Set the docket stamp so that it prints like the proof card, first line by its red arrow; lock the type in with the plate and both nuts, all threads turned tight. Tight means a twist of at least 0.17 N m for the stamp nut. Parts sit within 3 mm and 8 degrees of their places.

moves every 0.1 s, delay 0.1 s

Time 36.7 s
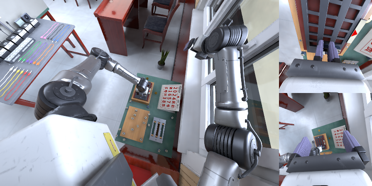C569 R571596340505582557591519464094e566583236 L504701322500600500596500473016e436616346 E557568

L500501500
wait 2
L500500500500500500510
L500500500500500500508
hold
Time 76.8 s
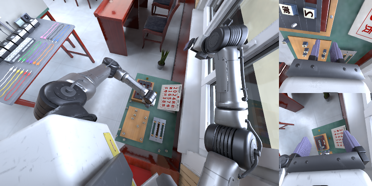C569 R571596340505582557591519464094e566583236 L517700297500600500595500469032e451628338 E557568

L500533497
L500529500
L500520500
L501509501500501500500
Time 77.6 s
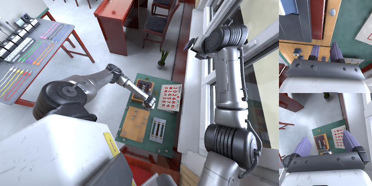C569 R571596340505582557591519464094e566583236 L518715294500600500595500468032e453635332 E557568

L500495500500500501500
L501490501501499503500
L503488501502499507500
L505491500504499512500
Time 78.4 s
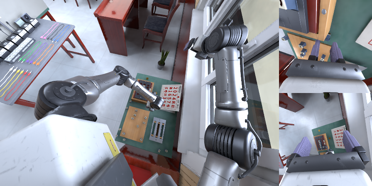C569 R571596340505582557591519464094e566583236 L520711295470595508591531473032e466635328 E557568

L504505500505499516500
L503502500503499510500
hold
hold
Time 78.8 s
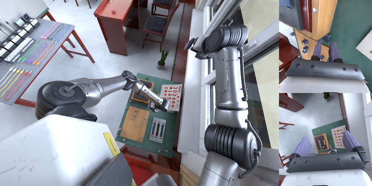C569 R571596340505582557591519464094e566583236 L522713295451586513583551477024e478637320 E557568

L500500500500500500500
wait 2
L499501500499501496500
L497502500498501491500
L493503501495502483500
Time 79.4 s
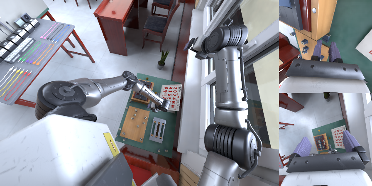C569 R571596340505582557591519464094e566583236 L522713294452587513584550476024e478637320 E557568

L492504501493503476500
L491504501491504473500
L492503500491504473508
L494501499493503479500
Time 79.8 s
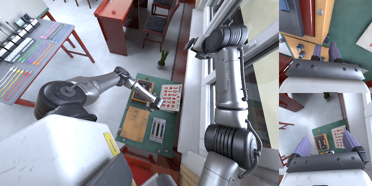C569 R571596340505582557591519464094e566583236 L519714295480598506593521470024e464636328 E557568

L496501499495502486500
L499501499
hold
hold
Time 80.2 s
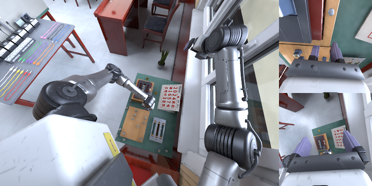C569 R571596340505582557591519464094e566583236 L518715295502600499594498466032e452634332 E557568

hold
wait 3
L500492500
L501484500501500502492
L503477501503499508500
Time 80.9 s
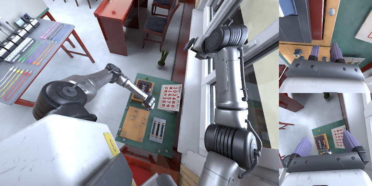C569 R571596340505582557591519464094e566583236 L518714294502600499594498466032e452634333 E557568

L505476501505497515500
L508484500508496523500
L509495500509496529500
L508508499508497528500
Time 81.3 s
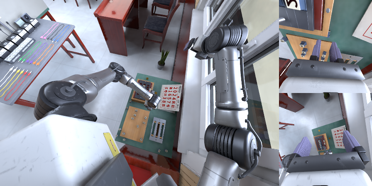C569 R571596340505582557591519464094e566583236 L519705295483598506594518470024e461632332 E557568

L506517500507497523500
L503519500505498515500
L502515500
L501508500501500502500
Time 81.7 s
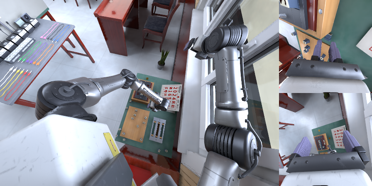C569 R571596340505582557591519464094e566583236 L522711295452587513583550477024e478636321 E557568

hold
hold
L500500500
hold
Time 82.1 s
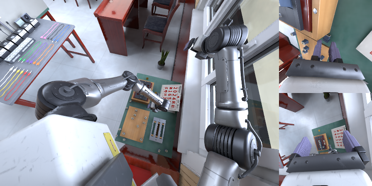C569 R571596340505582557591519464094e566583236 L522713295450586514582552477024e479637320 E557568

hold
hold
L499501500499500496500
L498502500497501491500
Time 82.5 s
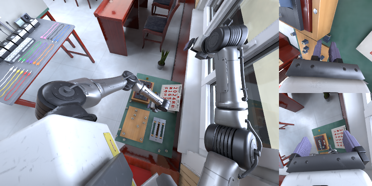C569 R571596340505582557591519464094e566583236 L522713295450586514583552477024e479637320 E557568

L494503501495502484500
L493504501493502477500
L491504501492502473500
L492503500492502474508
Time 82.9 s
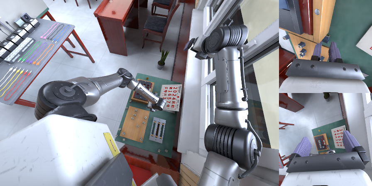C569 R571596340505582557591519464094e566583236 L520714295470595509591531472024e469636326 E557568

L495502499493502480500e466494515
L497501499495501487500
L499500500498500493500
hold
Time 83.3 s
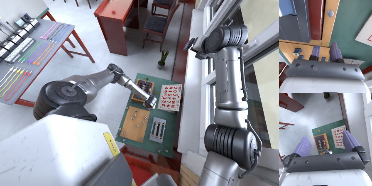C569 R571596340505582557591519464094e566583236 L518715295499600500595501468032e455634332 E557568

hold
hold
hold
hold
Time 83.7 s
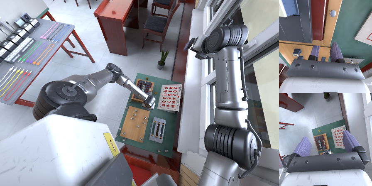C569 R571596340505582557591519464094e566583236 L518715295501600500595499469032e453634332 E557568

hold
L501503500
L501507500
L500512500
L499514500
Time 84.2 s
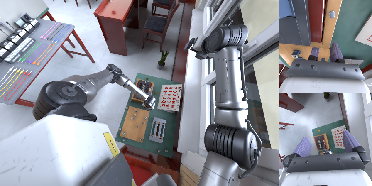C569 R571596340505582557591519464094e566583236 L518716295501600500595499469032e454634332 E557568

L499512500
L500509500
hold
hold
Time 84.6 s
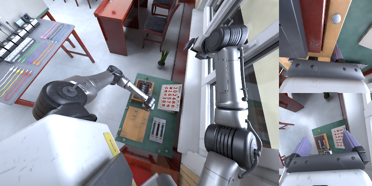C569 R571596340505582557591519464094e566583236 L518721295501600500595499469032e454636330 E557568

L500500500
L500500500500500500475
hold
hold
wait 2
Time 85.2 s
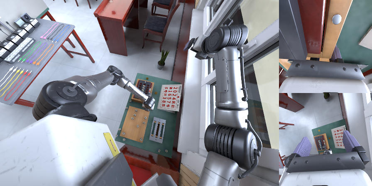C569 R571596340505582557591519464094e566583236 L518721295501600500595499469022e454636330 E557568

hold
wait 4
L499494498
L496487494
L489486485
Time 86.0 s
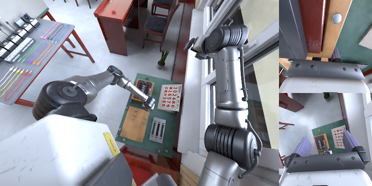C569 R571596340505582557591519464094e566583236 L518720294501600499595499469020e454636330 E557568

L481490474
L473494461
L468496454
L469499455
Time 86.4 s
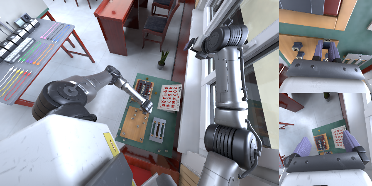C569 R571596340505582557591519464094e566583236 L511716285501600500595499469020e450637330 E557568

L473503462
L483507474
L491509485
L497508494
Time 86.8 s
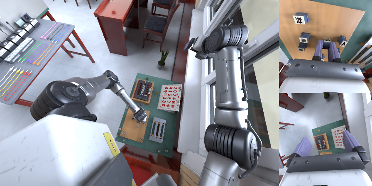C569 R571596340505582557591519464094e566583236 L500717269501600500595499469020e446642324 E557568

L499506499
hold
hold
hold
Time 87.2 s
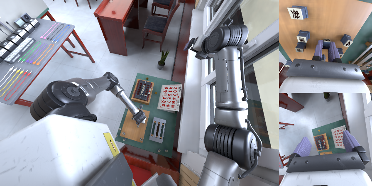C569 R571596340505582557591519464094e566583236 L499719267501600500595499469020e446644323 E557568

L499500500500500500510
L499500500500500500508
hold
hold
hold
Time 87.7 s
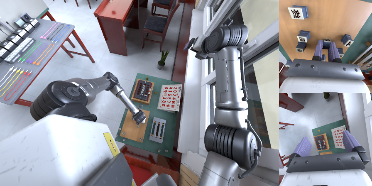C569 R571596340505582557591519464094e566583236 L499719267501600500595499469020e446644323 E557568

hold
hold
hold
L501493500500498500500
L501488501501495500500
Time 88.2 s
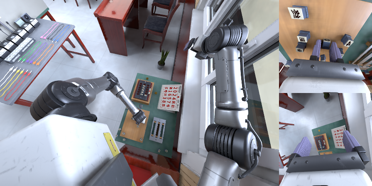C569 R571596340505582557591519464094e566583236 L499719267501600500595499469028e446644323 E557568

L501488503504485499500
L501491505508474499500
L500495506511463500500
L501497507513455502500
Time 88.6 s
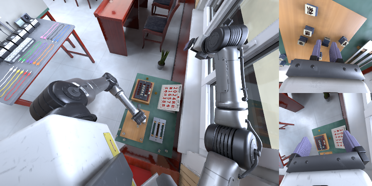C569 R571596340505582557591519464094e566583236 L499714269501600507600499495028e444645322 E557568

L500498507514451504500
L499498507513451506500
L498498506512451508500
L498497506511450511500
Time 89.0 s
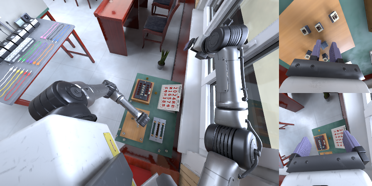C569 R571596340505582557591519464094e566583236 L499713272484596521580500560028e443651312 E557568

L498497504508451513500
L498497503506451513500e505510476
L498497502504451514500e508504489
L499497502501451515500e512496507
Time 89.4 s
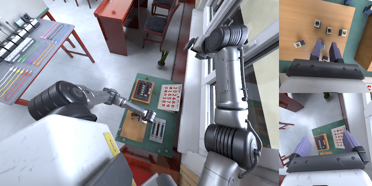C569 R571596340505582557591519464094e566583236 L498712273455589509521501598028e444657301 E557568

L501497502498451514500e511490521
L502496501496451514500e505486528
L502496500494450513500e497486529
L504497499492451512500e485492517
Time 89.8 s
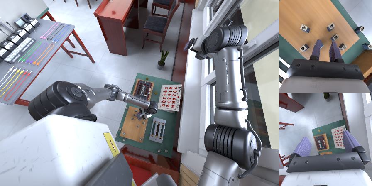C569 R571596340505582557591519464094e566583236 L498711273444577469453501588028e448654307 E557568

L505501500490453509500e476499503
L505505499489458507500
L504505500492469504500
L503502501495481502500
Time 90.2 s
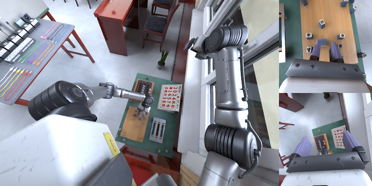C569 R571596340505582557591519464094e566583236 L500712273468564430409501543028e440653310 E557568

L502500501498491500500
hold
hold
hold
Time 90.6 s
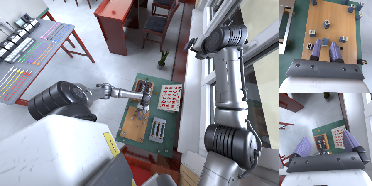C569 R571596340505582557591519464094e566583236 L501712274476562425405501531028e436653308 E557568

hold
L499502498498500499500
L498504495497500499500
L496507491
L496508489499500499500
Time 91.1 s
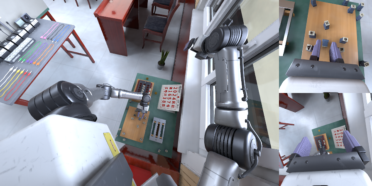C569 R571596340505582557591519464094e566583236 L501713272477560424405503531028e436654308 E557568

L497508490
L498506493
hold
hold
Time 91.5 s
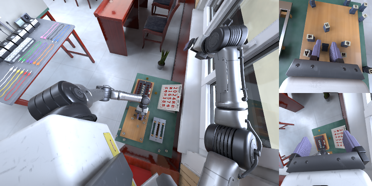C569 R571596340505582557591519464094e566583236 L499716269477560423405504531028e435655305 E557568

L500500500499500500480
hold
hold
hold
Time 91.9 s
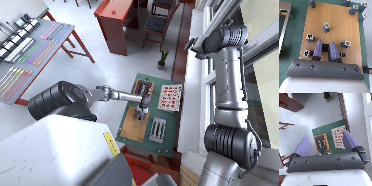C569 R571596340505582557591519464094e566583236 L499716269477559423405504531018e435655305 E557568

hold
hold
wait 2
L500493500502500500500
L500488501505499499500
